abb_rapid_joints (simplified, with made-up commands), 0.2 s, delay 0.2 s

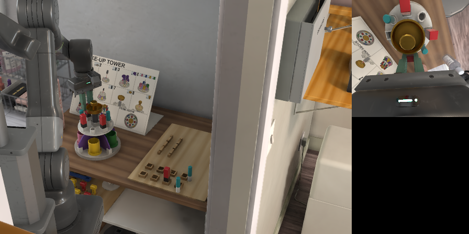R joints -8 31 92 0 56 141, 518 0 159, 0 0 -100, -73 68 0, 15. Torso joints 381. Base. Camera -1002 -455 1126, 84 7 -55, 9 -100 1
MoveAbsJ [-8.1,31.5,92.3,0.3,56.3,141.0], v10, fine, tool0;
g_MoveTo 15.4;
Set_torso [381.0];
Set_base [0.0,0.0,0.0];

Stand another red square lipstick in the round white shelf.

g_MoveTo 30.4;
